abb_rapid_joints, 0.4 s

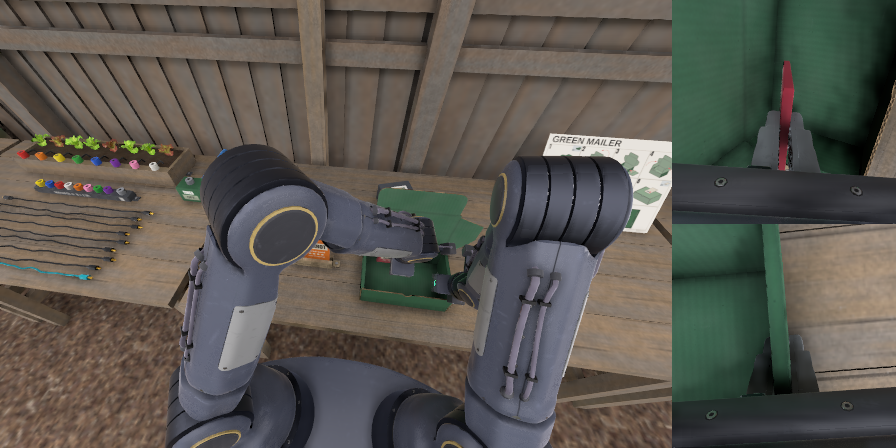R joints -30 42 -51 133 -45 -22 39, 424 -254 24, 48 0 -88, 0 -100 0, 9. L joints -56 45 -10 101 -40 40 -13, 429 -97 130, 41 0 -91, -91 1 -41, 7. Torso joints 491. Base. Head 8 50. Camera 48 10 701, 64 9 -77, 14 -99 0
T_ROB_R: MoveAbsJ [-30.1,42.0,-50.7,132.6,-44.7,-21.8,39.2], vmax, fine, tool0;
T_ROB_R: g_MoveTo 8.8;
T_ROB_L: MoveAbsJ [-55.7,45.2,-9.7,100.6,-40.3,39.5,-13.1], vmax, fine, tool0;
T_ROB_L: g_MoveTo 6.8;
Set_torso [491.5];
Set_base [0.0,0.0,0.0];
Set_head [7.9,50.0];

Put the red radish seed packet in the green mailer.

T_ROB_R: MoveAbsJ [-30.3,44.5,-52.0,133.4,-42.2,-26.1,37.6], vmax, fine, tool0;
T_ROB_R: g_MoveTo 0.0;
T_ROB_L: MoveAbsJ [-53.5,50.5,-11.3,98.2,-42.1,35.2,-12.7], vmax, fine, tool0;
T_ROB_L: g_MoveTo 39.8;
Set_base [0.0,-0.2,0.0];
Set_head [7.8,50.0];
